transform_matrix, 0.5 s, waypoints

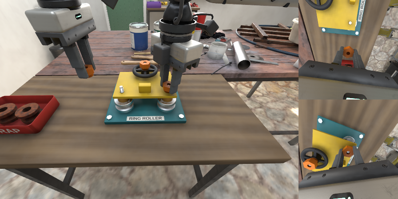R 393 -54 901, 0 0 -100, -83 -56 0, 29. L 388 151 954, 0 0 -100, -99 11 0, 29. Base. Head 0 43. Camera 123 0 1101, 73 0 -68, 0 -100 0
right matrix: 0.560 -0.828 0.003 0.393 -0.828 -0.560 0.001 -0.054 0.000 -0.003 -1.000 0.901; gripper: 0.029
left matrix: -0.114 -0.993 0.001 0.388 -0.993 0.114 0.003 0.151 -0.003 -0.001 -1.000 0.954; gripper: 0.029
base: 0.000 0.000 0.000
head: -0.001 0.752

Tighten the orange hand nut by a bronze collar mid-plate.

right matrix: -0.445 -0.896 0.003 0.393 -0.896 0.445 -0.002 -0.053 0.000 -0.003 -1.000 0.901; gripper: 0.000
left gripper: 0.000
